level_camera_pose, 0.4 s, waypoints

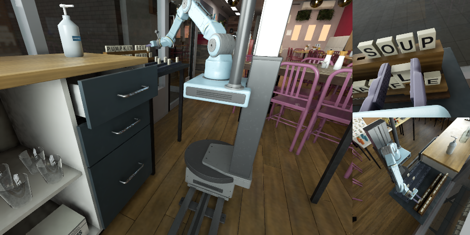R -227 44 1558, -89 24 39, 40 -1 92, 31. Base. Camera 982, 1 42 91, 100 -3 0
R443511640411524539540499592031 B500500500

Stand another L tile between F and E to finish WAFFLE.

R442519642411521540541500591021
